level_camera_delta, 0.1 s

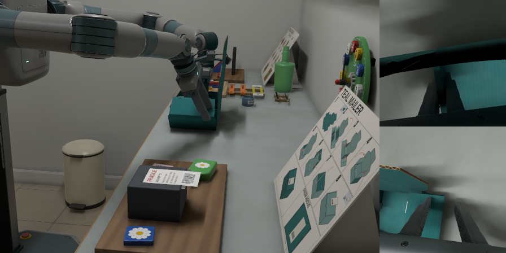R 68 405 1472, 39 85 36, -12 43 -89, 52. L 71 473 1782, 1 100 5, -14 5 -99, 11. Base. Camera 1332, 1 30 95, 100 -3 0

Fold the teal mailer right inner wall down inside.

R506498530504500499501 L500502500503501500497 B500500500
